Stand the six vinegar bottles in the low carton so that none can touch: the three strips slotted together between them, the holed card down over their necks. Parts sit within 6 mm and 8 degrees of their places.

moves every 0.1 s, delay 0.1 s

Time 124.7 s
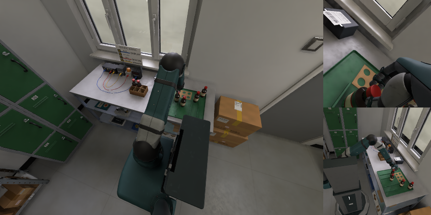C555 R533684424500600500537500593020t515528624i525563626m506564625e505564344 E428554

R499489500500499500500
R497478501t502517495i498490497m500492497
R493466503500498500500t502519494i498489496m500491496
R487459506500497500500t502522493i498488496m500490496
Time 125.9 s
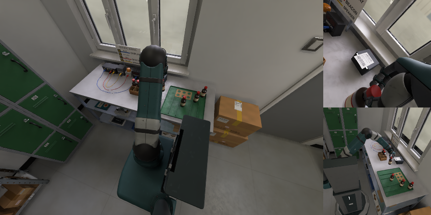C555 R492662442500600500509500600020t515529624i524563626m506563625e488556341 E428554

R436500526501489500500
R437501526501490500500
R441501524500491500500
R448501521500492500500
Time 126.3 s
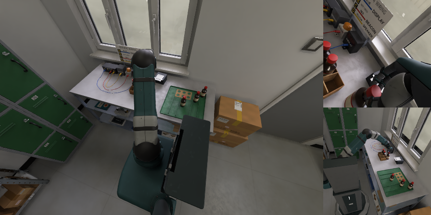C555 R466662453500600500493500600020t515529624i524563626m506563625e478563348 E428554

R461501516501494500500
R473500511501497501500
R486499505
hold
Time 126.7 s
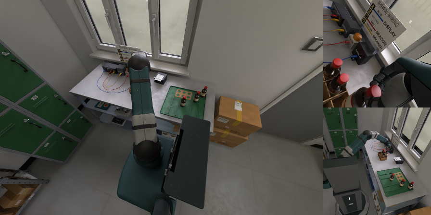C555 R452663459500600500486500599020t515529624i524563626m506563625e471570352 E428554

R499499499501499500500
hold
R500499500500500500500
R500499500
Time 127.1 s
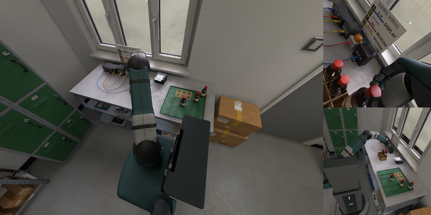C555 R451663459500600500485500599020t515529624i524563626m506563625e470570353 E428554

hold
R500500499
R500506500
R499512500
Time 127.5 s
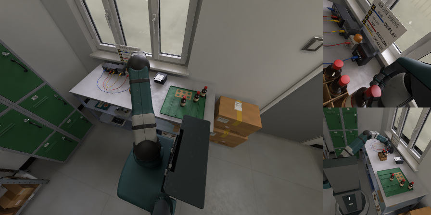C555 R451663459500600500486500599020t515529624i524563626m506563625e470571353 E428554

R496513499500499500500
R494509498
R493505498500499500500
R493502498500499500500
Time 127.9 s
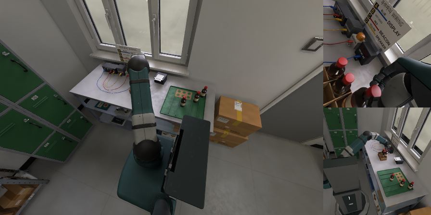C555 R449668458500600500485500599020t515529624i524563626m506563625e470573354 E428554

R495501498
R497502499
R499505499
R500507500
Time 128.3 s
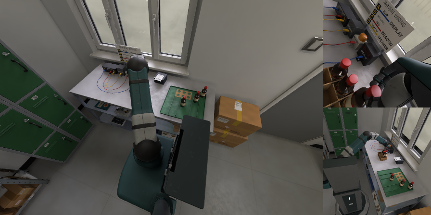C555 R447670458500600500484500599020t515529624i524563626m506563625e469573354 E428554

R500505500
hold
hold
hold
R501507500
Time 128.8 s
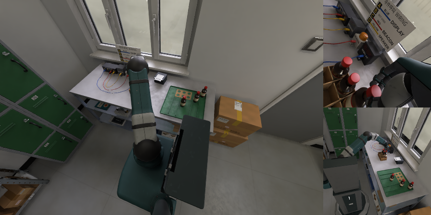C555 R447672458500600500484500599020t515529624i524563626m506563625e468575355 E428554

R501515500
R501520500
R501520500
R501517500
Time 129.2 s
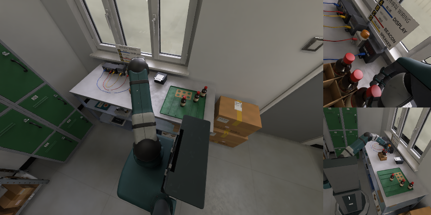C555 R448677458500600500484500599020t515529624i524563626m506563625e468578356 E428554

R500512500t502522493i498487496m500490496
R500508500
R500506499
hold
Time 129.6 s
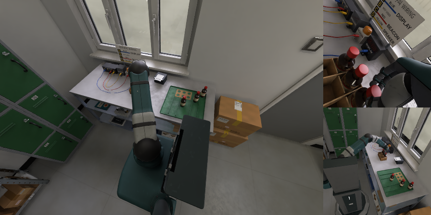C555 R448684458500600500484500599020t514529624i524563626m506564625e468582358 E428554

R500501500
hold
hold
R500500499t502517495i498490497m500492497
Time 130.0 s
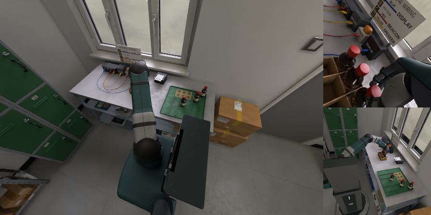C555 R448684458500600500484500599020t514528624i524563626m506564625e468582358 E428554

Rt501506499i499497499m500497499
Rt500499500i500501500m500501500
Rt500497500i500503500m500503500
Rt500496500i500505500m500505500
Rt501490500i500513500m500512500
Rt501493500i500510500m500509500
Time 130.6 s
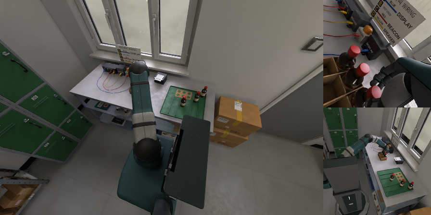C555 R448684458500600500484500599027t514525624i524566626m506567625e468582358 E428554

hold
Ri500501500
Rm501500500
R500498500
R500491500
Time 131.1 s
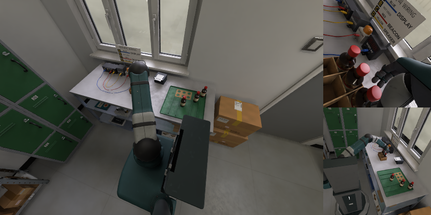C555 R448684458500600500484500599043t515518624i524576626m506576625e468582358 E428554

R501482500
R503474499
R507472496500501500500
R520475490500503500500
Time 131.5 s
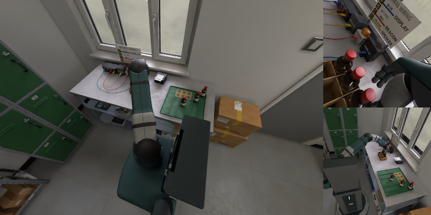C555 R448678458500600500484500599043t515518624i524576626m507576625e469578357 E428554

R535481483500505500500
R548489476500507500500
R555496472499509500500
R558500471499510500500
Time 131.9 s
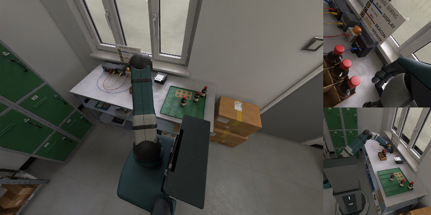C555 R462670451500600501491499600043t515518624i524576626m507576625e474567351 E428554

R560501471499510500500
R561501471500510500500
R561500471500511500500
R561501471499511500500
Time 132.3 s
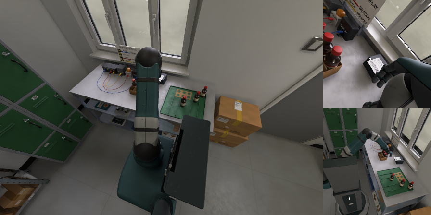C555 R486670439500600501506499600043t515518624i524576626m507576625e484558344 E428554

R561501470499512500500
R561501471500512500500
R562501470500512499500
R562502470499512499500
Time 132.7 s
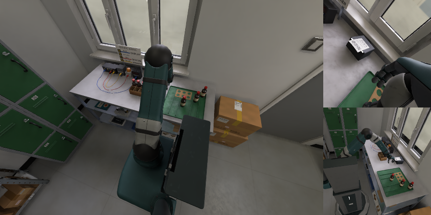C555 R511670427500600501524499597043t515518624i524576626m507576625e494554338 E428554

R560503471499512500500
R555506473500512500500
R548508476500510500500
R537508482499507500500
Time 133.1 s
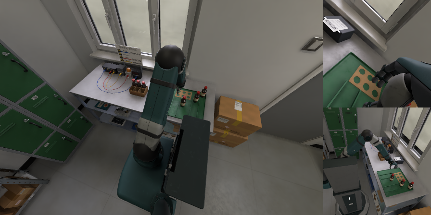C555 R535671415500600500540500591043t515518624i524576626m507576625e503553334 E428554

R526506488500505499500
R514504493
R506501497500501500500
R502500499
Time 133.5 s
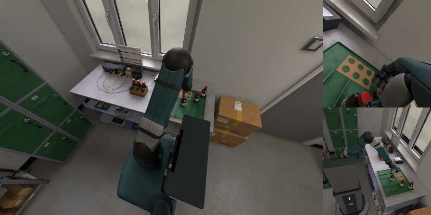C555 R546674410500600501548499588043t515518624i524576626m507576625e508554333 E428554

hold
R500501500
R500506500
R500512500
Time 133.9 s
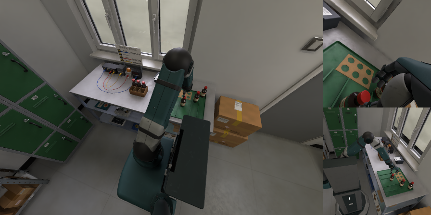C555 R546675410500600500548500588043t515518624i524576626m507576625e509554333 E428554

R500516499
R500517499
R500516499
R500513500
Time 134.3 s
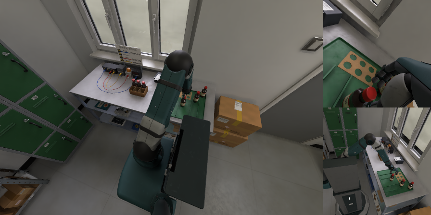C555 R546681409500600500548500588043t515518624i524576626m507576625e510557336 E428554

R500508500
hold
hold
hold
Rt500505500i500493500m500495500
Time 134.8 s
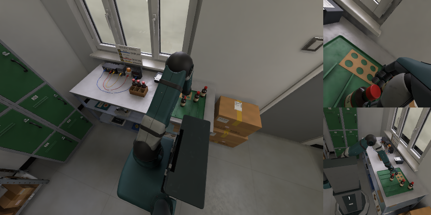C555 R546684409500600500548500588043t515518624i524576626m507576625e511560337 E428554

hold
Rt500505500i500493500m500495500
Rt500505500i500493500m500495500
Rt500504500i500493500m500495500
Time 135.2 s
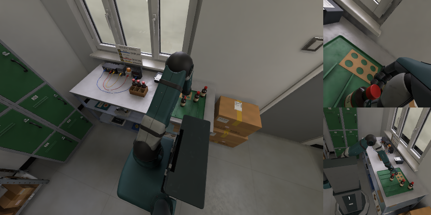C555 R546684409500600500548500588031t515523625i524568626m507570625e511560337 E428554

Rt500505500i500493500m500495500
Rt500505500i499499499m500495500
Rt500500499m500495500
Rt500502500i499496499m500499500
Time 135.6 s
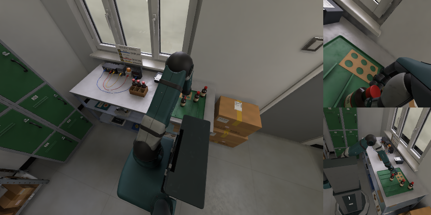C555 R546684409500600500548500588023t515526625i524564626m507565626e511560337 E428554

Rt501511497i499491498m499496498
Rt502519495i499488497m499494496
Rt502519495m499493497
hold
Rt502518495i498489497
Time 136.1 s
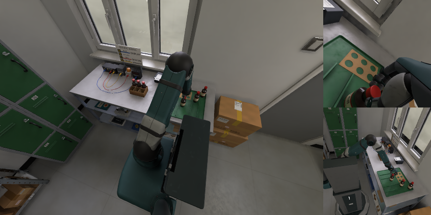C555 R546684409500600500548500588020t515528624i525562626m506563625e511560337 E428554

Rt502519495m500493497
Rm500492497
R500495500t502519494
R499486500i497488496
R496474501500499500500t502521493m500491496
R493462502500498500500t503523492i497486495m500490495
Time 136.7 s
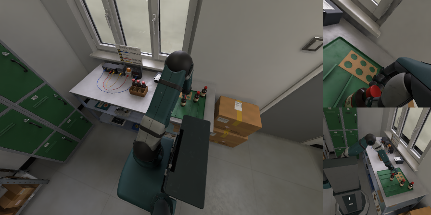C555 R546681409500600500548500588020t514528624i524562626m506563625e510558336 E428554

R481462505500496500500
R464470510500493500500
R450481515500490500500
R442489519500488500500
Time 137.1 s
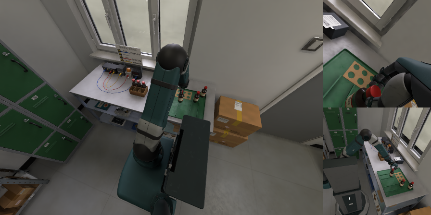C555 R535667412500600500541500591019t514528624i524562626m506563625e504550330 E428554

R438494519500487500500
R436496519500487500500
R435496519500487500500
R435495519500487501500
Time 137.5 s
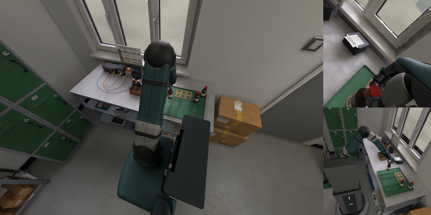C555 R510664420501600500523500597019t514528624i524562626m506563625e494548331 E428554

R435495519500487501500
R435495519500487500500
R434496519500488500500
R435496519500488501500
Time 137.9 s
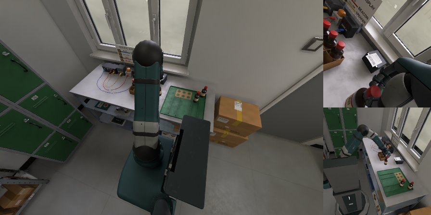C555 R484663428501600500504500600019t514528624i524562626m506563625e484549334 E428554

R435496519500489501500
R436497520500489501500
R437498522501489500500
R437500523501490500500
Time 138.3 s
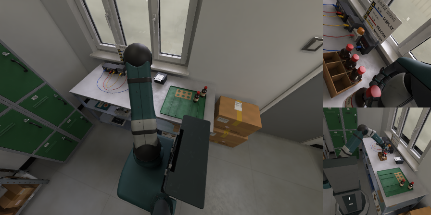C555 R458662436500600499487501599019t514528624i524562626m506563625e475553339 E428554

R437501524500491501500
R438501525500491501500
R442501523501492500500
R448501521501493500500
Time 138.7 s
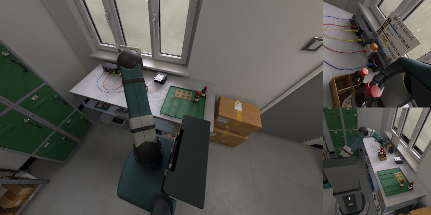C555 R432662446500600499474501596019t514528624i524562626m506563625e464563346 E428554

R458500517501494501500
R469500512501496501500
R482500507
R492499503
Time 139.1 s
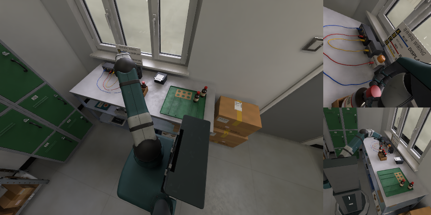C555 R416663452500600500466501594019t514528624i524562626m506563625e457573351 E428554

hold
hold
hold
R499508499
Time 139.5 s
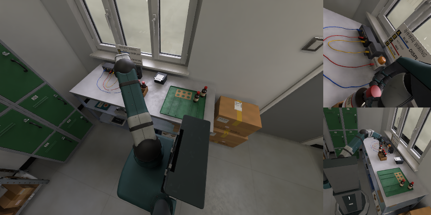C555 R415663453500600500466500594019t514528624i524562626m506563625e456574351 E428554

R499516498500499500500
R502515499500500500500
R506508501
R507502502500501500500
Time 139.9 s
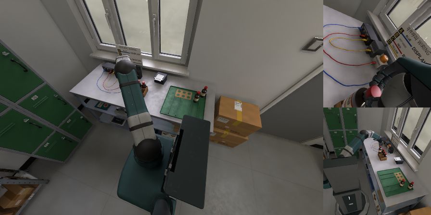C555 R416668453500600500466500594019t514528624i524562626m506563625e455576352 E428554

R506502501
R503506501
R502509500
R501506500
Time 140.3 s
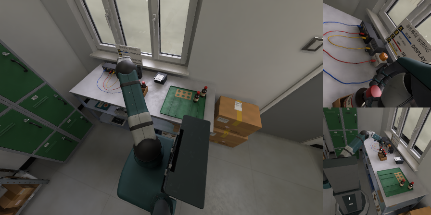C555 R417670453500600500467500594019t514528624i524562626m506563625e456577353 E428554

hold
hold
hold
R500507499
R500515499
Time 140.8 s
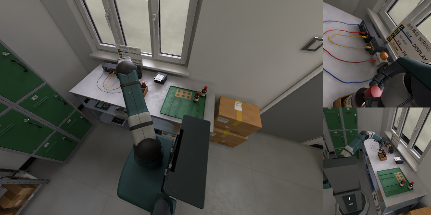C555 R417672453500600500467500594019t514528624i524562626m506563625e456578353 E428554

R500520500
R500521500t504523492i497485495m500491497
R500518500
R500512500
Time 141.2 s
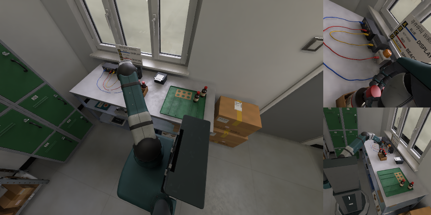C555 R417680453500600500467500594019t515528624i524562626m506563625e455582355 E428554

R500508500
R500505500
R500502500
hold
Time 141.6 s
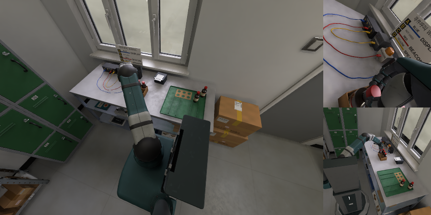C555 R417684453500600500467500594020t515529624i525562626m507564625e455585356 E428554

R501500499
hold
R500500500
R500501500t503518495i498488496m499492497
Rt501506499i499496499m500497499
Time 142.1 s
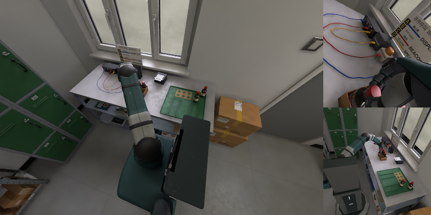C555 R417684453500600500467500594020t515528624i525562626m506564625e455585357 E428554

Rt500499500i500501500m500501500
Rt500497500i500504500m500503500
Rt500496500i500505500m500505500
Rt501489500i499514499m500512500
Rt501491500i499511499m500509500
